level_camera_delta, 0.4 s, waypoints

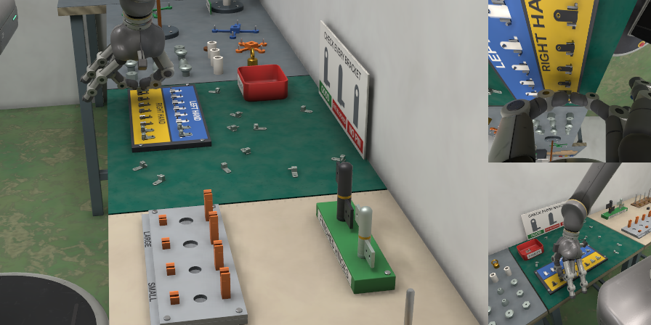R -245 624 1687, -10 93 34, -99 -5 -16, 1, tips 0 -14 158, 30 110 167, 0 10 160, -30 113 166. Camera 1446, -1 43 90, 100 2 0

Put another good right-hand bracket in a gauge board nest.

R500511496500499500499t500501499i500500500m500498499r500500500
